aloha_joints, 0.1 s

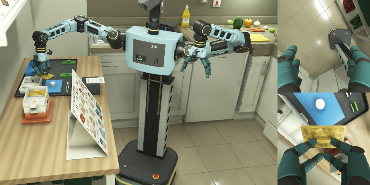R joints 53 108 -59 93 -79 78 82, 344 -602 149, 11 -2 -99, 8 100 -1, 27, tips 19 -22 131, 19 21 131, -19 8 127, -19 -8 127. L joints 34 110 8 132 -47 107 -51, 260 309 325, 0 0 -100, -8 -100 0, 112, tips 19 66 131, 19 -66 131, -19 -66 131, -19 66 131. Torso joints 704. Base. Camera 1600 519 927, -81 -31 -49, -38 92 4
[0.587, 1.916, 0.132, 2.308, -0.827, 1.871, -0.882, 1.00, 0.019, 0.066, 0.131, 0.019, -0.066, 0.131, -0.019, -0.066, 0.131, -0.019, 0.066, 0.131, 0.918, 1.890, -1.029, 1.621, -1.373, 1.363, 1.424, 0.24, 0.019, -0.022, 0.131, 0.019, 0.021, 0.131, -0.019, 0.008, 0.127, -0.019, -0.008, 0.127, 0.704, 0.000, 0.000, 0.000]

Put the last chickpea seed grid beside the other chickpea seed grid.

[0.586, 1.916, 0.132, 2.307, -0.827, 1.871, -0.882, 1.00, 0.019, 0.066, 0.131, 0.019, -0.066, 0.131, -0.019, -0.066, 0.131, -0.019, 0.066, 0.131, 0.934, 1.578, -0.805, 1.499, -1.552, 1.582, 1.347, 0.11, 0.019, -0.012, 0.128, 0.019, 0.008, 0.126, -0.019, 0.008, 0.127, -0.019, -0.008, 0.127, 0.704, 0.000, 0.000, 0.000]
